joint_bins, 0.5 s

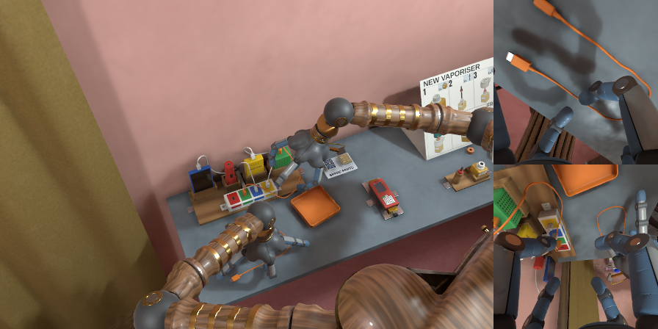R joints 40 60 -85 106 66 -72 -52, 684 19 209, 18 47 -87, -44 82 36, 90, tips 0 -55 179, 54 0 179, 0 54 179, -55 0 179. L joints 51 72 -118 110 62 -72 -121, 551 194 16, 0 0 -100, 99 -17 0, 20, tips 0 20 163, 146 0 157, 0 -19 162, -146 0 158. Torso joints 509. Base. Camera -44 514 1425, 54 -27 -80, -51 -86 -6

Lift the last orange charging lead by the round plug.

128 128 128 128 128 128 128 117 128 128 128 128 128 128 128 128 128 128 128 128 128 125 125 124 125 131 127 26 128 128 128 128 128 128 128 128 128 128 128 128 128 128 128 128
